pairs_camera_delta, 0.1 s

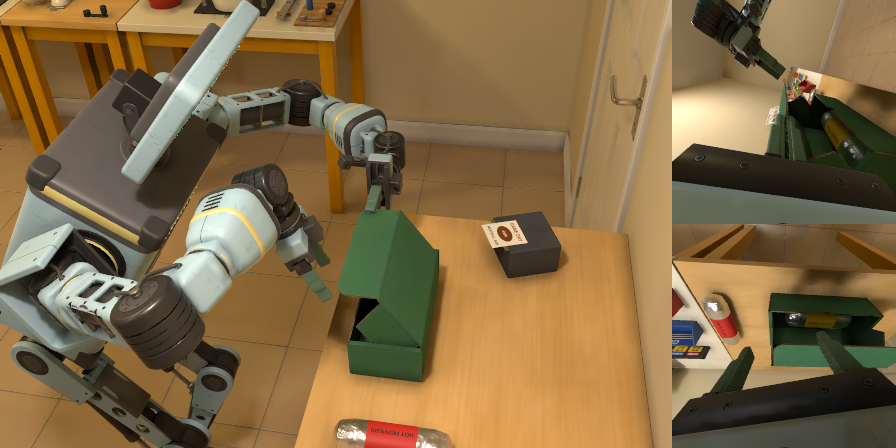R -22 91 1334, 48 71 51, -5 -56 83, 88. L 69 -26 1508, -23 63 -74, 8 77 63, 2. Base. Camera 1132, -5 -77 -63

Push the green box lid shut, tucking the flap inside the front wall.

R: position x=+21 y=-16 z=+6 rotation rx=-3.9 ry=-13.7 rz=-5.5 grip=+4 | L: position x=+3 y=+10 z=+8 rotation rx=-4.3 ry=+9.8 rz=-11.5 grip=-2 | base forward=+0 left=+0 turn_left=+0.0
